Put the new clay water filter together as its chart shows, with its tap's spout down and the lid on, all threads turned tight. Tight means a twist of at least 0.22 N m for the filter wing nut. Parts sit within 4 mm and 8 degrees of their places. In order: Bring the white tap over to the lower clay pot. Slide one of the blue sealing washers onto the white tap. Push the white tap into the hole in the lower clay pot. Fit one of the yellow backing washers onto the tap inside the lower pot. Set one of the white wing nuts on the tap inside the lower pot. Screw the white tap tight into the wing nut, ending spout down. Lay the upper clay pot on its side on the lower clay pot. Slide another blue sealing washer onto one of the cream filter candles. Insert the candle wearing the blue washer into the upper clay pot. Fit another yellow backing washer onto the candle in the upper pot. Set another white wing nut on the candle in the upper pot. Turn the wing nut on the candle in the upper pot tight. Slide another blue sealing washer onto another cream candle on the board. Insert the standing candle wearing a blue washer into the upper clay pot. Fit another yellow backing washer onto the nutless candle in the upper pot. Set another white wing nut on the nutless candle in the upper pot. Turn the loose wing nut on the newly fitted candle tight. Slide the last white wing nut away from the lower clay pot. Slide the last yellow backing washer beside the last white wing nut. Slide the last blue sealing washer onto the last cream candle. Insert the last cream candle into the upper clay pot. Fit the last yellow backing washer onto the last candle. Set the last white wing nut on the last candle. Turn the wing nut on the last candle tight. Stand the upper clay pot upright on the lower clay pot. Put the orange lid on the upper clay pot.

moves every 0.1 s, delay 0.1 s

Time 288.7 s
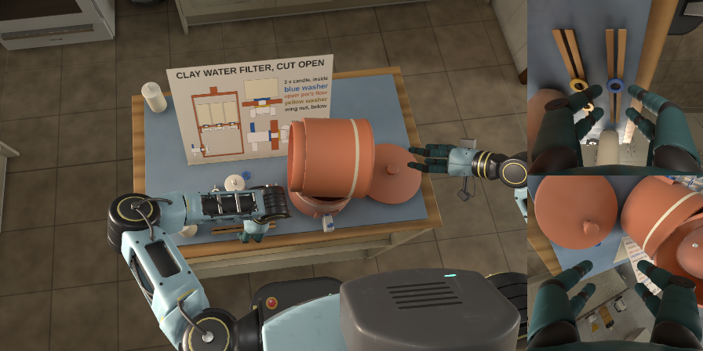C571 R600731340438567541421447468058t519463631i519537631m481537631r481463631e656704244 L489771305469595497510500400033t518524631i519475631m481476631r481524631e440685288

hold
hold
Lt500495500i500504500m500504500r500496500
hold
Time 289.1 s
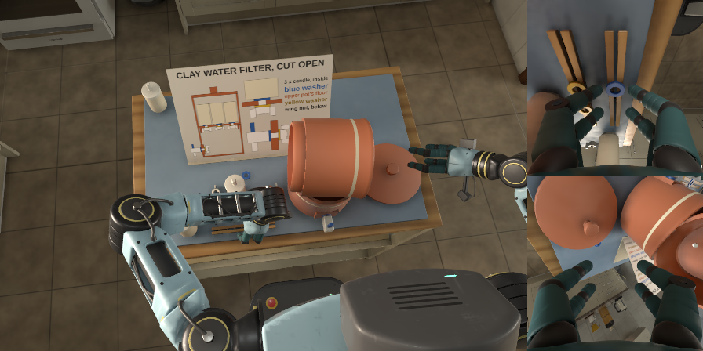C571 R600731340438567541421447468058t519463631i519537631m481537631r481463631e656704244 L489772305469595497510500400033t518524631i519476631m481476631r481523631e440685288

Lt500495500i500504500m500504500r500496500
Lt500495500i500504500m500504500r500496500
Lt500495500i500504500m500504500r500496500
Lt500499500i500499500m500504500r500496500
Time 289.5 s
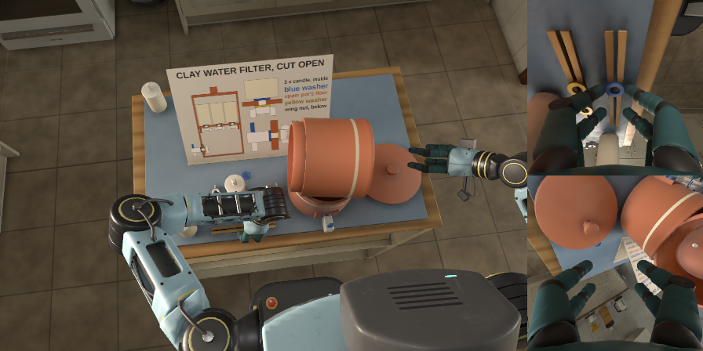C571 R600731340438567541421447468058t519463631i519537631m481537631r481463631e656704244 L489772304469595497510500400024t518519631i519479631m481481631r481518631e440685288

Lm500504500r500496500
Lt500501499m500504500r500496500
Lm500504500r500496500
Lm500504500r500496500
